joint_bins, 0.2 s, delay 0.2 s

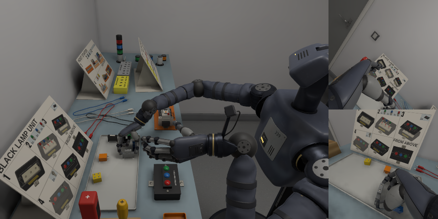R joints 73 43 -78 83 78 -42 42, 662 -142 34, -5 48 -87, 99 10 0, 33, tips 16 13 125, 16 79 126, 6 43 73, -10 40 65, -21 39 58. L joints 53 27 -23 136 21 -92 120, 533 112 348, 63 -76 -17, -76 -64 4, 96, tips 15 12 123, 21 -106 124, 4 -106 125, -13 -107 122, -28 -104 102. Torso joints 601. Base. Camera 566 624 753, -6 -84 -54, -100 4 5

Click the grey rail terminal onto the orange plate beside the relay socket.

128 128 128 128 128 128 128 103 128 133 128 127 126 128 128 128 128 128 128 128 128 128 128 128 128 128 128 128 128 128 255 128 128 128 128 128 128 128 128 128 128 128 128 128 128 128 128 128 128 128
